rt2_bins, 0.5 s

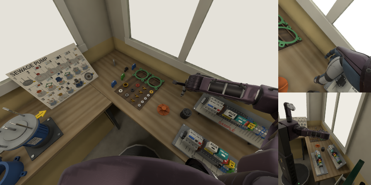R 498 -242 165, -1 0 -100, 90 -43 0, 44, tips 13 1 104, 13 78 105, 6 36 62, -8 34 56, -18 33 50. Base. Camera 121 1 666, 56 5 -83, 8 -100 0

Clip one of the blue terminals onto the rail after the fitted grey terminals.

0 129 128 128 128 128 128 115 128 128 128 128 128 128 128 128 128 128 128 128 128 128 128 227 176 186
